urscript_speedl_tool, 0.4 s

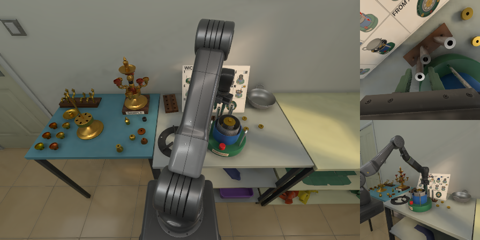R 231 683 700, 0 100 0, 81 0 -58, 36. Base. Head 0 48. Camera 1575, 0 75 67, 100 0 0

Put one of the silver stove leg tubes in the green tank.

speedl(in_tool([-0.001, 0.000, 0.020, 0.00, 0.00, 0.00]), a=5)
rq_move(172)
set_base([0.000, 0.000, 0.000])
set_head([0.00, 0.00])
